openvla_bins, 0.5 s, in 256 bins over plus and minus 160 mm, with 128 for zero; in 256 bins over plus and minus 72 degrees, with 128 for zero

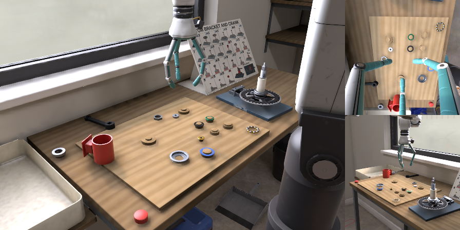R 32 -109 972, 0 89 46, 27 44 -86, 70, tips 0 -41 199, 36 21 199, -35 21 199. Base. Camera 532, 0 -89 -46

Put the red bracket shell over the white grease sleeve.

57 164 80 128 132 130 102 128 128 128 128 128 128 128 128 128 128 128 128
